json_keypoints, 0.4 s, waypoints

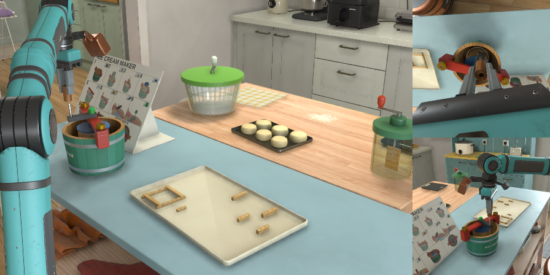R 594 482 262, 0 0 -100, -1 100 0, 22. Camera -324 -693 691, 75 54 -38, 58 -81 -1
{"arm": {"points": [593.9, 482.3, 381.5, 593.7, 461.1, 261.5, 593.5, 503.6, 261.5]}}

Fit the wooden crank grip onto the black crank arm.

{"arm": {"points": [595.6, 480.9, 376.0, 595.5, 471.0, 256.0, 595.6, 491.0, 256.0]}}
